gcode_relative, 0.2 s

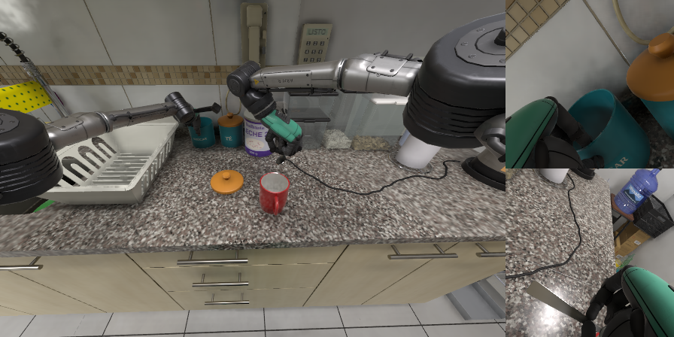R 536 -101 1031, 1 -1 -100, -29 -96 0, 0, tips 18 36 106, 19 53 108, 7 45 63, -10 43 56, -22 42 51. L 787 205 982, 30 5 -95, -94 -18 -30, 0, tips 17 -38 124, 17 -51 126, 6 -45 63, -10 -43 56, -22 -42 51. Camera 145 -2 1305, 77 -2 -63, -3 -100 0

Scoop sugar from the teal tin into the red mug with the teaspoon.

T1 G91 G1 X-12.9 Y5.7 Z-1.5 A0.3 B-0.4 C-11.8 S0.0
